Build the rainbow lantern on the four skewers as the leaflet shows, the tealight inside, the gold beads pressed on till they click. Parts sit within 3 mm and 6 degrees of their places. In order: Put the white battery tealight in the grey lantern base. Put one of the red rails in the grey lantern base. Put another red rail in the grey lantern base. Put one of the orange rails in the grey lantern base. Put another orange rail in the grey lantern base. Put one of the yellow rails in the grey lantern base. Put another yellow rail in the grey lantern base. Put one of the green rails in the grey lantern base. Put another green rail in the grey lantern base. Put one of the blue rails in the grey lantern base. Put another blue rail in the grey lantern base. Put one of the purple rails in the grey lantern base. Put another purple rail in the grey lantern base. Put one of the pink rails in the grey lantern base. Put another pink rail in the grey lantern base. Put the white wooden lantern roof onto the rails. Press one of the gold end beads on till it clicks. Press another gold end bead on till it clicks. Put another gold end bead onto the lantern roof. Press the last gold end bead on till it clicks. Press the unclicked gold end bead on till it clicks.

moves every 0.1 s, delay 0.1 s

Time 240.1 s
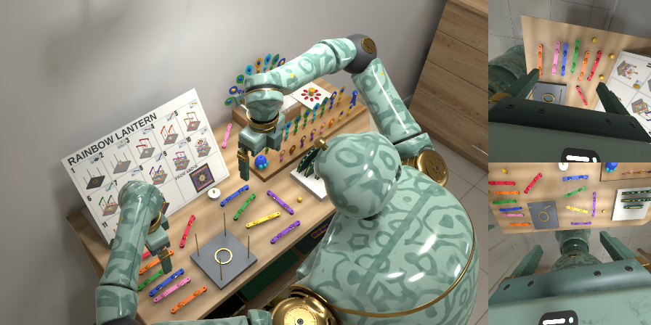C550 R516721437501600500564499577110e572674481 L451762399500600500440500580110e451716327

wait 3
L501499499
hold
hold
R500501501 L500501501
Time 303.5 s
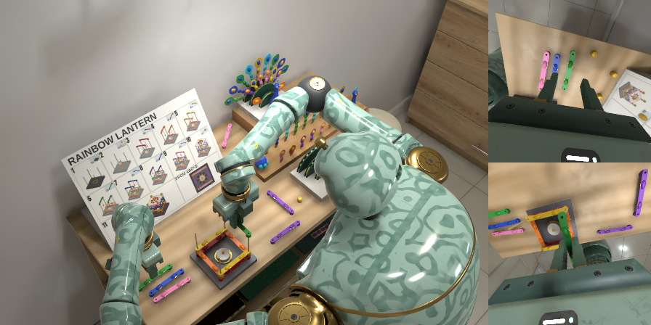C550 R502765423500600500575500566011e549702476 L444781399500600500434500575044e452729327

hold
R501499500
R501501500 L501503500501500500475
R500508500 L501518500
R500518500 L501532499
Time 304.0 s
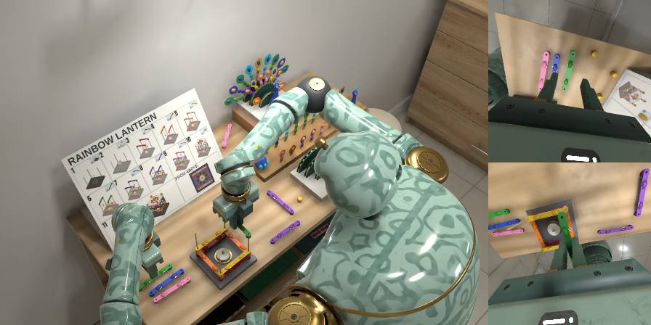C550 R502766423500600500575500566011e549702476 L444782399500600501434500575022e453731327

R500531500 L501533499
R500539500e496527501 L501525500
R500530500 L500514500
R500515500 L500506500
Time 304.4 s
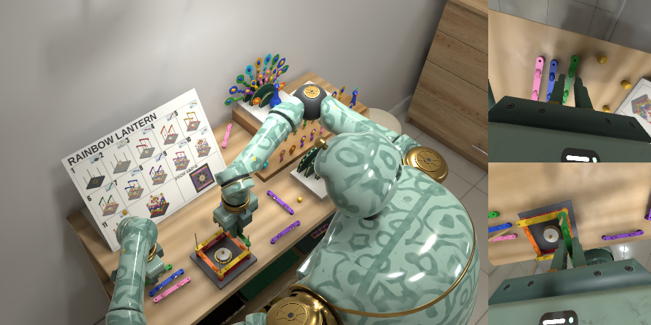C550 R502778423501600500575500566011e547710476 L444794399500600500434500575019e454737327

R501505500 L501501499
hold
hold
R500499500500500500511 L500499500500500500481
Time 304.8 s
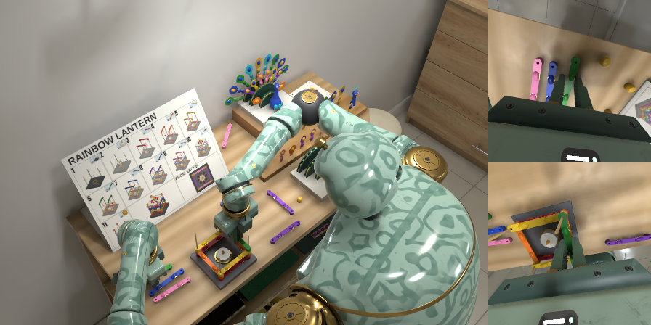C550 R502782423500600500575500566011e547712476 L444796399500600501434500575019e454738326

hold
hold
R501500499
hold
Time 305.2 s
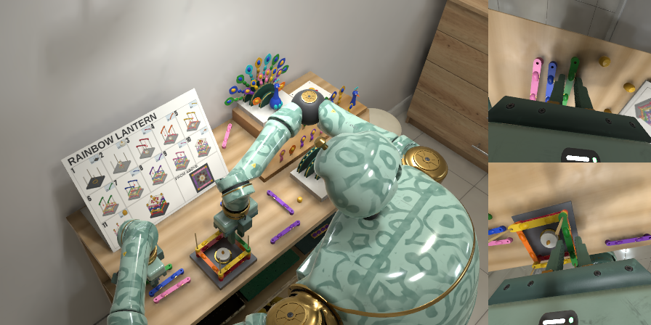C550 R501782423500600500575500566022e547712476 L444796399500600501434500575019e454738327

hold
hold
hold
R501485500 L501485500
R501470500 L502470500500502500500
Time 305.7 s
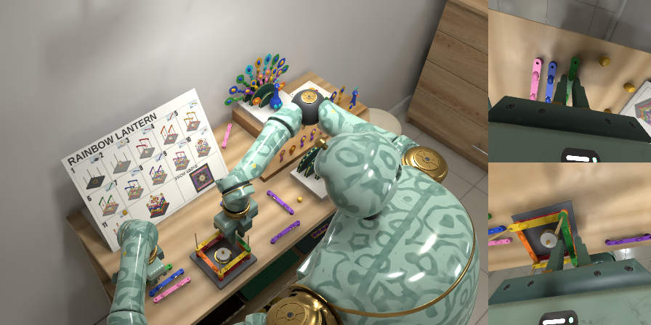C550 R502782423500600500575500566022e547712476 L444796399500600501434500575011e454738327

R500458503500503500500 L505465501500506500500
R500453507500507500522 L510468502499511500500
R499458512500512500500 L513475503499515500500
R499468515500515499500 L515481504500518500500
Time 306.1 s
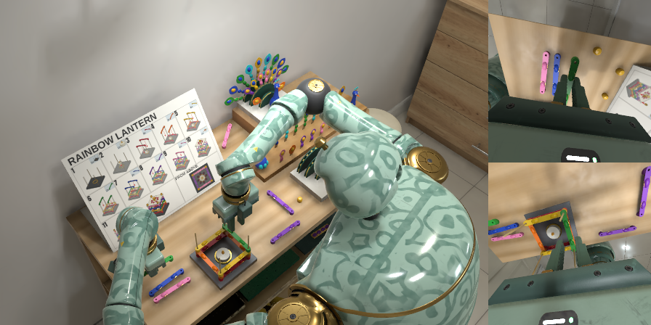C550 R501766425500600500578500563022e550702477 L446783399500600500441500581011e453731327

R499482516500517499500 L515483504500519500500
R498494517500518500500 L516483504500519500500
R498499518500518500500 L516483504500519500500
R499500517500518500500 L515483504500518499500
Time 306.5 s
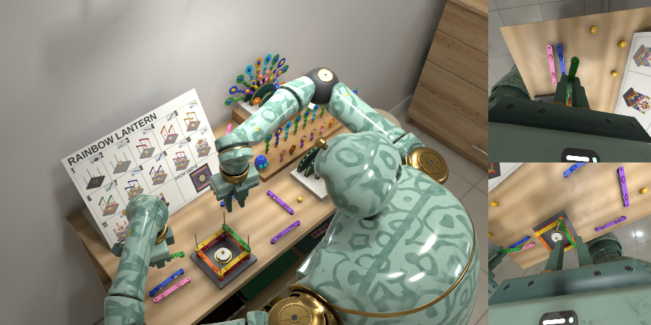C550 R501757432500600500591500541039e554697480 L453775401500600500466499594011e452728329

R499500517500518500500 L515484504500518499500
R498501517500518500500 L516484504500519500500
R498504518500518500500 L516483504500519500500
R498507518501517500500e504511507 L516483504500519500500
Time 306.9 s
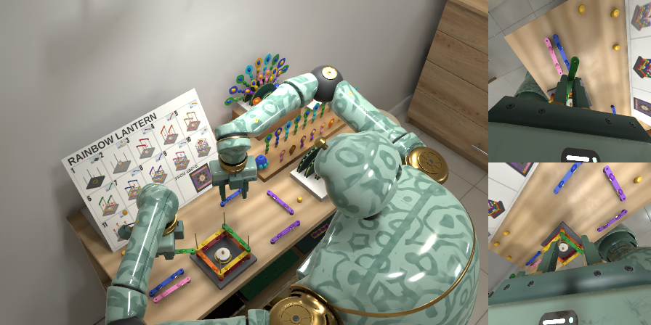C550 R500757439500600499599500514044e557699483 L460768403500600501494499600011e452725332

R499510517501517500500e504512507 L516484504499518500500
R499512517500518500500e505510507 L515483504499518500500
R498512517500518500500 L516484503500519500500
R498513517500518500500 L516485503500519500500
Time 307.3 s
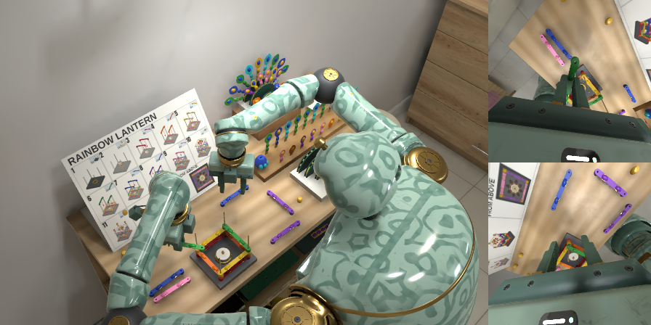C550 R499762447500600500599500487044e559703486 L466760405500600500523500597011e451721336

R498513517500518500500 L515490504500518500500
R499512517500517500500 L516495504500518500500
R499512517500517500500 L516498504500519500500
R498512517501518500500 L515499504500518499500e502507511
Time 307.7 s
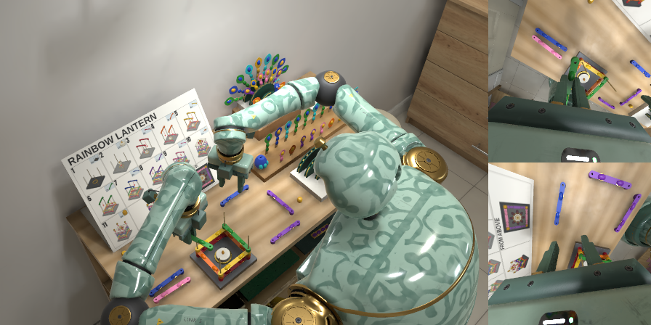C550 R498767455501600499592499460044e561708489 L473756406499600500550500587011e451719340

R498513517501518500500 L514500503500516499500
R498512517500517501500 L512502502500514500500
R499512515500515501500 L509508502500510500500
R499511512500513500500 L506512502500507500500
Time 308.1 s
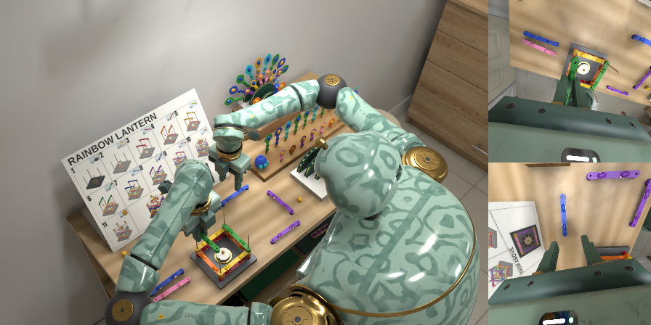C550 R497773463500600500578500437044e563712490 L479756408500600500570500571011e452722344

R499513509500510500500 L503511500
R500515506500506500500 L501506499
R501511503501503500500
R500506501
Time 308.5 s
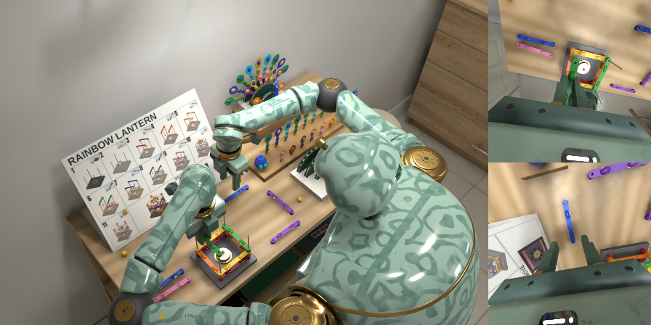C550 R497779467500600499567499426044e564716491 L481761408500600500575500567011e453726345

R500502499
hold
hold
L500502500
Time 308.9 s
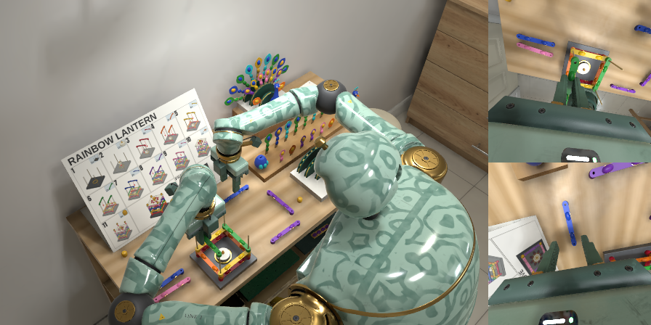C550 R497781467500600500566500425044e563717491 L481761408500600500574500567011e453726345

L500504500
L500508500
L501510500
L501507499
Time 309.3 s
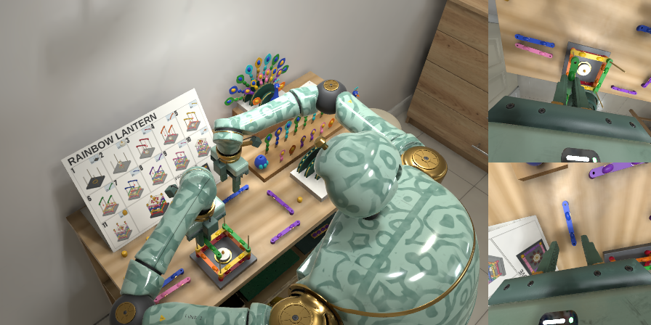C550 R497781467500600500566500425044e563717491 L480763408500600500574500567011e453727345

hold
hold
hold
R503518500500500500482 L500508500
R506535499499501500500 L500519500
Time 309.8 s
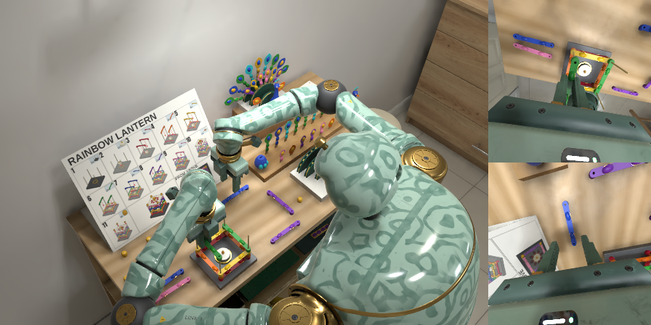C550 R497781467500600500566500425044e563717491 L481765408500600500574500567011e453729344

R505535499 L500533500e506532497
R502524500 L501540500
R500514500 L501531500
R500506500 L500515500
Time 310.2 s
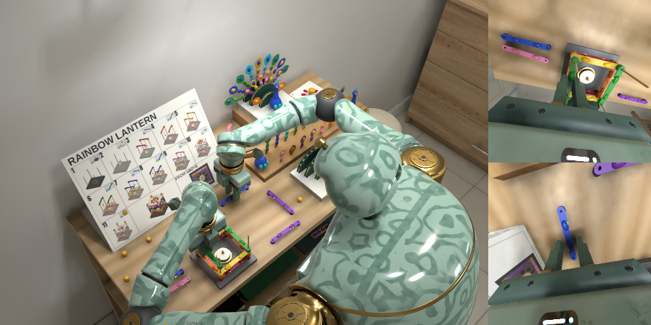C550 R498795467500600499566499425026e564725491 L481778408500600499574500567011e455741343

R501502500 L501505499
hold
hold
R500499499501500500474 L500499500500500500511
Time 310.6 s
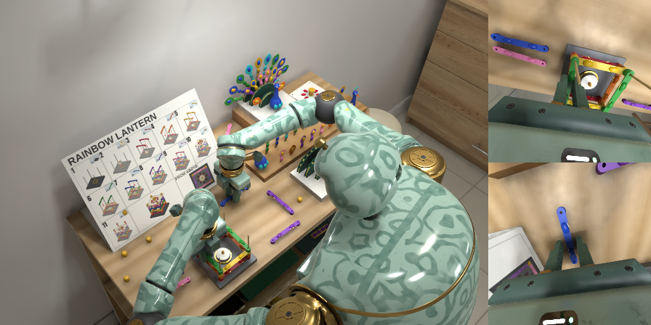C550 R498797467500600499566499425026e564726491 L481782408500600500574500567011e456744342

hold
R500499499500500500500
hold
R501500500
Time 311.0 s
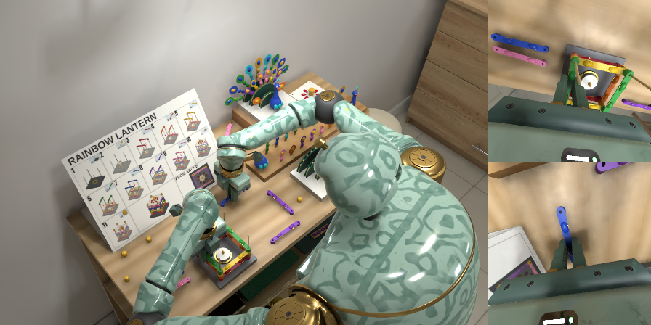C550 R498796467500600500566500425011e564726491 L481782408500600500574500567011e456744342

hold
hold
hold
R500485497 L500487500
R498469493 L500475498
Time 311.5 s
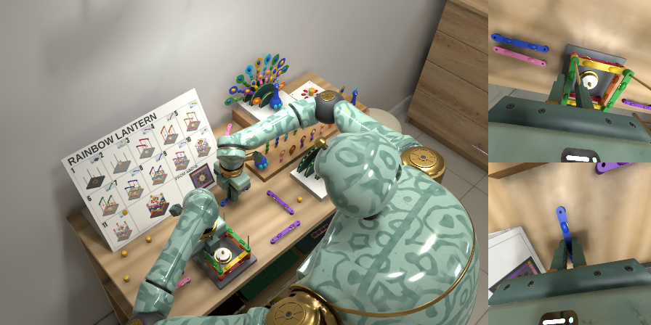C550 R498796467500600500566500425011e564726491 L481782408500600500574500567022e456744342

R494461483 L499470492500498500500
R491459472 L497472485500495500500
R489459465 L493481472500490500500
R489460464 L490491460500486500500
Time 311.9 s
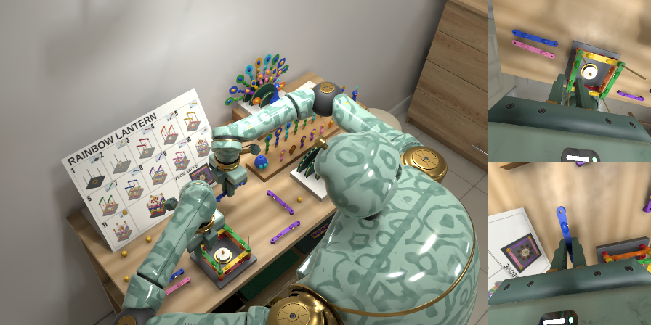C550 R494777456500600500566500425011e558714487 L479769402500600500569500573022e453732336

R488461463 L489496454500484500500
R488462463499499500500e480482479 L489498453500483499500e505495447
R488466461e479485476 L489498453499483499500e510496447
R487472459 L489498456499484500500e513492449
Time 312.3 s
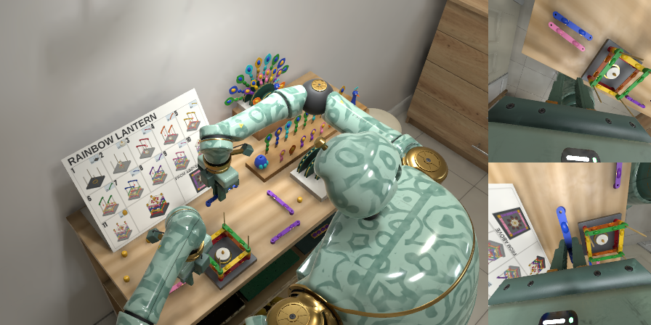C550 R489762442500600500566500425011e552707481 L474768384500600501551499586022e453729319

R487484460 L491499465500488500500
R488496463 L494499475499492500500
R491507473 L497499487499496500500
R495512484
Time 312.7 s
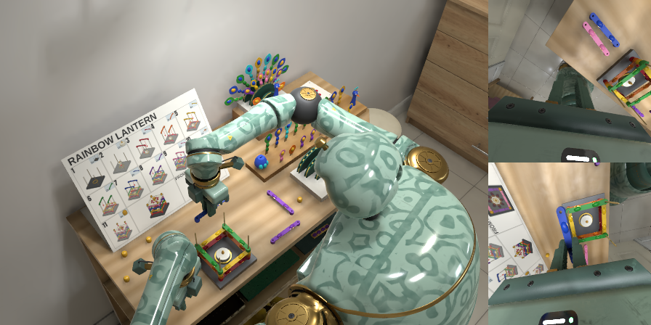C550 R484757425500600500566500425011e543704468 L471767370500600500536500593022e459726301

R498510493
R500505498
R501502500
hold
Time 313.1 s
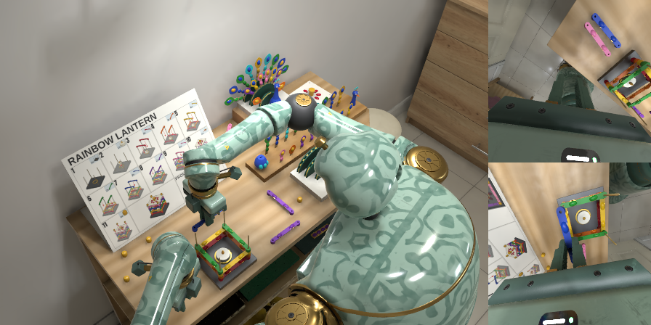C550 R483761422500600500566500425011e540706465 L471767370500600500536500593022e459726300

R500500500
hold
hold
R501502500500499500500
R501505501
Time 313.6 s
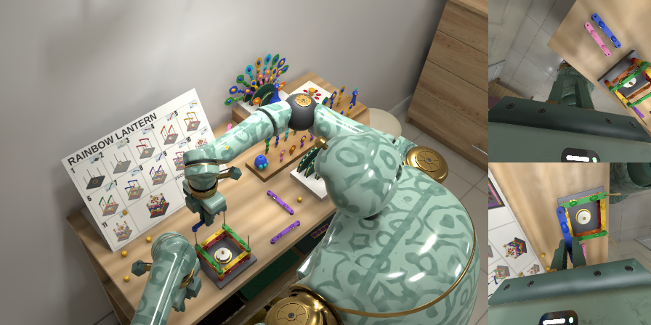C550 R483761422500600500566500425011e540706465 L471767370500600500536500593022e459726300

R500509501
R500511500
R501507499
hold
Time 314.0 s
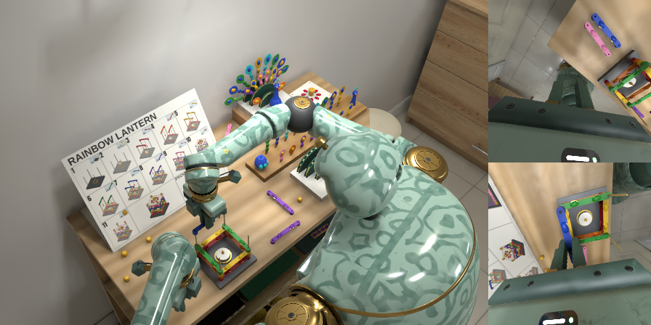C550 R482765423500600500567500426011e540709466 L471767370500600500536500593022e459726300

R501500500
hold
R501501500
R501508500
R500517500
